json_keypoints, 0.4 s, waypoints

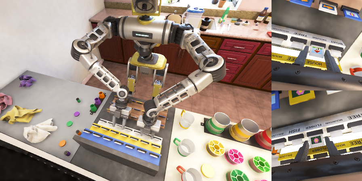R 521 -15 47, 55 0 -83, 0 100 0, 46. L 522 154 46, 21 0 -98, 0 100 0, 46. Base. Camera 768 196 714, -60 -23 -76, -32 95 -3
{"right": {"points": [454.9, -14.8, 147.3, 521.0, -47.9, 47.1, 521.2, 18.3, 47.3]}, "left": {"points": [495.9, 153.6, 162.9, 521.5, 187.1, 45.8, 521.5, 120.9, 45.5]}, "base": [0.0, 0.0, 0.000]}

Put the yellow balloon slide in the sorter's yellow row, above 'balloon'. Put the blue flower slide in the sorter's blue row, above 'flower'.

{"right": {"points": [431.2, -13.7, 154.2, 497.3, -46.8, 54.0, 497.6, 19.4, 54.2]}, "left": {"points": [477.8, 156.1, 168.9, 503.4, 189.5, 51.8, 503.5, 123.3, 51.6]}, "base": [-0.2, 0.0, 0.000]}
